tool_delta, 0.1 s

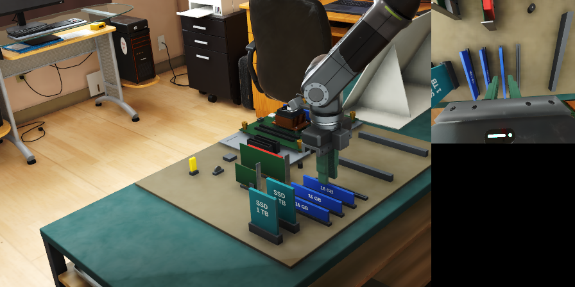R 181 607 1066, 0 100 0, 73 0 68, 20. Base. Camera 670, -4 43 90, 100 10 0

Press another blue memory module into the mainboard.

R500501500500500500500 B500500500
